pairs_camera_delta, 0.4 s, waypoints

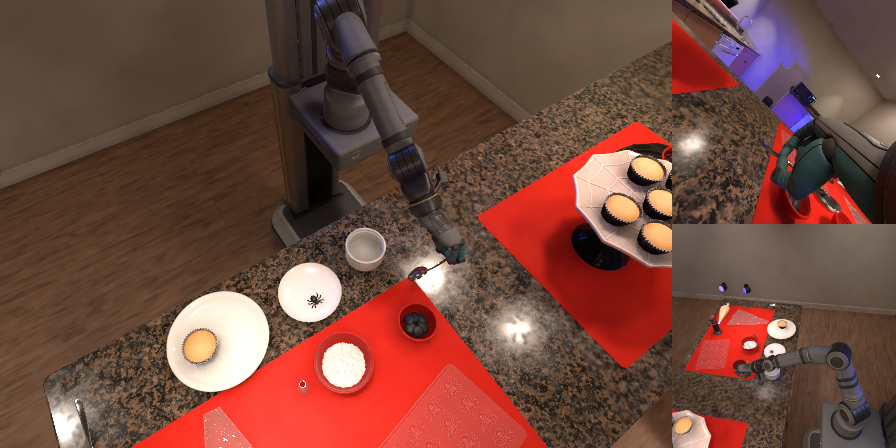R 228 75 816, 17 75 64, 46 51 -72, 0, tips 15 33 88, 16 43 91, 5 37 53. Camera 821, 2 -53 -85

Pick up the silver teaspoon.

position x=+44 y=-13 z=+82 rotation rx=-2.6 ry=-2.3 rz=-1.2 thumb thumb_x=+3 thumb_y=+15 thumb_z=-8 index index_x=+4 index_y=-17 index_z=-16 middle middle_x=+0 middle_y=+0 middle_z=+1
